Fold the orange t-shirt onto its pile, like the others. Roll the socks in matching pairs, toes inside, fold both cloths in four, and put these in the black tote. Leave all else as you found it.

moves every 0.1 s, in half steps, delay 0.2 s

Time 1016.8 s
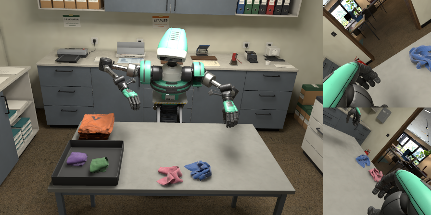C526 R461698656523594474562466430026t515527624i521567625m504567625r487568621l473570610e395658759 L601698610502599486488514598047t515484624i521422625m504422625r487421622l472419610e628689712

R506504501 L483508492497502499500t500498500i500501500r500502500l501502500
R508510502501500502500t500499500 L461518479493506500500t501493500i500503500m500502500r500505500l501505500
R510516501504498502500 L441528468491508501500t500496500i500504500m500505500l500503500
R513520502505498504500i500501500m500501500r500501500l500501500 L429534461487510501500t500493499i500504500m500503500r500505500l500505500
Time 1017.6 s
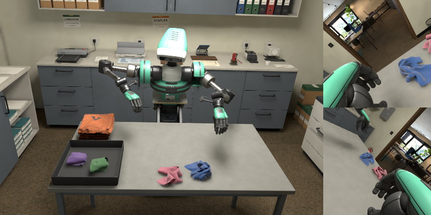C526 R465703657520596478564471429028t515526624i521568625m504568625r487569621l473571610e394663755 L582707600500597475498525597035t515477624i521427625m504427625r488428622l473425609e619695707

R511514503505498504500 L441536466487510501500t500497500i500505500m500505500r500504500l500505500
R509512499505498504500t500499500l500501500 L444536466486510499500t500497500i500505500m500505500r500505500l500505500
R507510500504498502500 L450536468484512500500t500497500i500505500m500505500r500505500l500505500
R506508501504498502500i500501500m500501500r500501500e504556483 L456538471486512499500t500494500i500505500m500505500r500505500l500505500e477514493
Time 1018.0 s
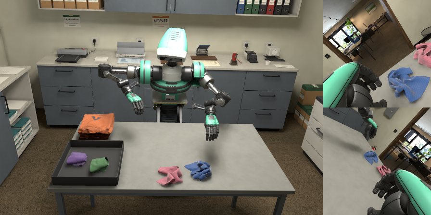C526 R467706658518597481566474430029t515525624i521569625m504569625r487570622l473571610e394668752 L570714593497594466505534594026t515474624i521434625m504433625r488434622l472431609e613699704

R506506501503498505500 L460536473487512501500t500497500i500505500m500505500r500504500l500505500
R504504500503498505500 L463534474485510502500t500497500i500504500m500505500r500503500l500504500
L467538473487508501500t500497500
R501500502503500501500 L469540472489506502500t500496500
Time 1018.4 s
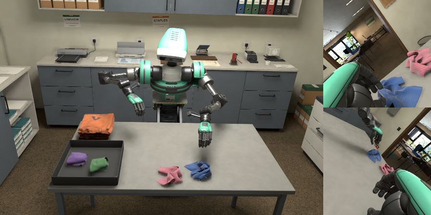C526 R468708658515597484568478430031t515524624i521570625m504570625r487571622l472572610e394680749 L561722586493590457513543589015t515470624i521440625m504439625r488439622l472437609e608702702

L472540473489504502500t500496500
L472540473489502502500t500496499i500503499m500502499
R500500500 L474540473491502501500t499499500i500501500m499500500
L478538476491504501500m500499500
